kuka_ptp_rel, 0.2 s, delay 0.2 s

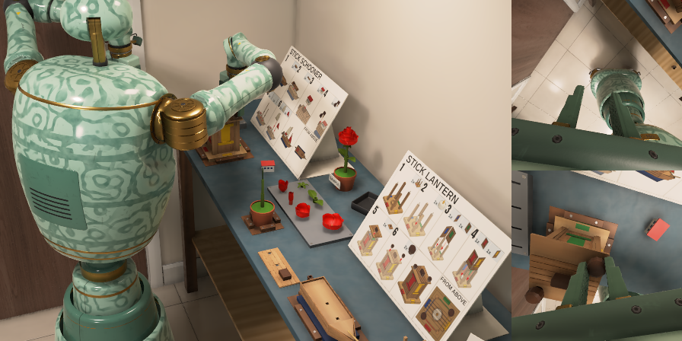R joints 104 15 -102 66 -110 99 -147, 588 -89 157, -1 2 -100, -24 -97 -1, 23. L joints 130 47 -109 127 -101 97 -146, 384 181 245, 2 0 -100, -21 -98 0, 36. Torso joints 299. Base. Camera -1164 -1089 1143, 76 40 -51, 47 -88 0

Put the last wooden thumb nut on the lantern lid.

R: PTP_REL {A1 -0.07, A2 -0.02, A3 -0.01, A4 -0.07, A5 0.00, A6 -0.06, A7 -0.02}
R: GRIP(12.8)
L: PTP_REL {A1 -0.01, A2 -0.03, A3 0.00, A4 -0.05, A5 0.00, A6 0.00, A7 -0.02}
